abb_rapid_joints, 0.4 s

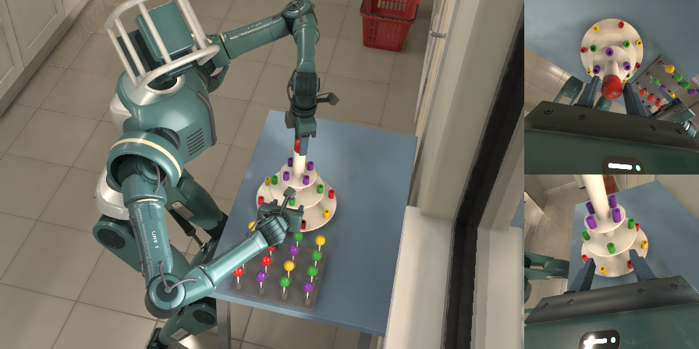R joints 49 60 -62 120 -71 45 -49, 383 -73 142, 5 86 -51, 100 -5 1, 61. L joints 112 27 -94 108 -70 90 -76, 386 63 249, 0 0 -100, 40 -92 0, 44. Torso joints 333. Base. Camera 579 -1319 1577, -15 68 -72, 97 23 2
T_ROB_R: MoveAbsJ [49.3,59.6,-62.3,120.0,-70.6,44.5,-49.0], vmax, fine, tool0;
T_ROB_R: g_MoveTo 61.3;
T_ROB_L: MoveAbsJ [111.7,27.5,-94.1,108.1,-70.0,89.8,-76.5], vmax, fine, tool0;
T_ROB_L: g_MoveTo 43.8;
Set_torso [332.7];
Set_base [0.0,0.0,0.0];

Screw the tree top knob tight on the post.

T_ROB_R: MoveAbsJ [49.3,59.6,-62.3,120.1,-70.6,44.5,-49.0], vmax, fine, tool0;
T_ROB_L: MoveAbsJ [116.2,26.8,-99.2,108.0,-66.9,86.0,-29.3], vmax, fine, tool0;
Set_base [0.1,0.0,0.0];
